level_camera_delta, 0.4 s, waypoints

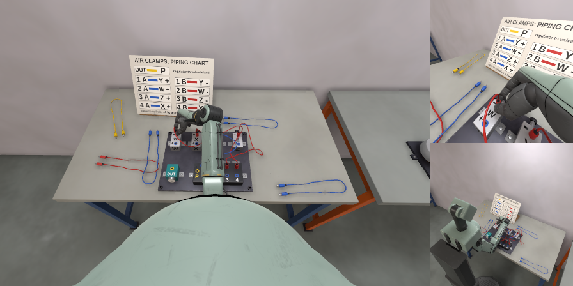R -179 728 562, -48 86 -17, -33 0 94, 0, tips 20 43 149, 22 70 152, 8 54 76, -13 52 67. Base. Head 0 56. Camera 810, 0 83 56, 100 0 0

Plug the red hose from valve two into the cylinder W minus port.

R500504500499500501501t502511497i502488496m500500500r500500500 B499500500 E499500
